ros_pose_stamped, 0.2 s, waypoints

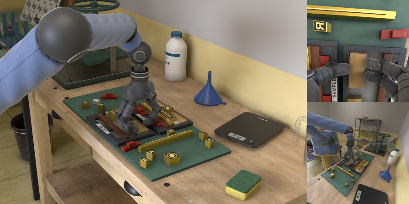R 508 -636 914, -2 0 -100, -86 51 2, 28, tips 0 -27 159, 15 23 161, -15 23 161. Base. Camera -680 -1281 1626, 81 41 -42, 45 -89 1
pose: {position: {x: 0.5076, y: -0.6364, z: 0.9141}, orientation: {x: 0.496, y: -0.868, z: -0.006, w: 0.011}}
gripper: {position: 0.0276}
thumb: {thumb_x: 0.0000, thumb_y: -0.0268, thumb_z: 0.1593}
index: {index_x: 0.0152, index_y: 0.0233, index_z: 0.1609}
middle: {middle_x: -0.0152, middle_y: 0.0234, middle_z: 0.1606}
base: {forward: 0.0000, left: 0.0000, turn_left: 0.000}

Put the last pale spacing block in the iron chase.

pose: {position: {x: 0.5090, y: -0.6393, z: 0.9115}, orientation: {x: 0.496, y: -0.868, z: -0.006, w: 0.010}}
gripper: {position: 0.0129}
thumb: {thumb_x: 0.0000, thumb_y: -0.0148, thumb_z: 0.1533}
index: {index_x: 0.0152, index_y: 0.0134, index_z: 0.1568}
middle: {middle_x: -0.0152, middle_y: 0.0144, middle_z: 0.1566}
